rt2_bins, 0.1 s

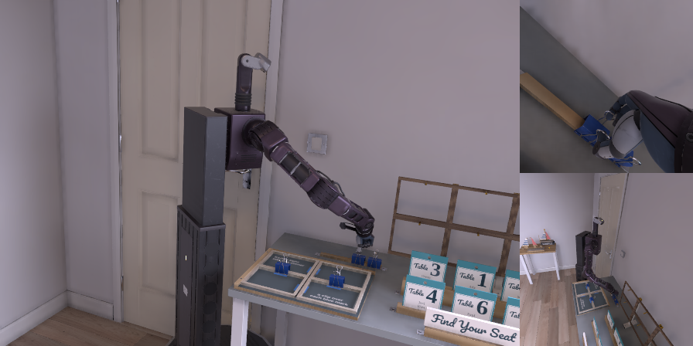R 458 -310 51, 0 0 -100, 76 65 0, 12, tips 14 22 91, 15 56 91, 5 36 62, -8 33 55, -18 33 49. Base. Camera -768 -1685 838, 46 85 -26, 89 -46 6

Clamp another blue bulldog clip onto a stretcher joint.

0 128 128 128 128 128 128 255 128 133 126 129 124 126 128 128 128 128 128 128 128 128 128 128 128 128
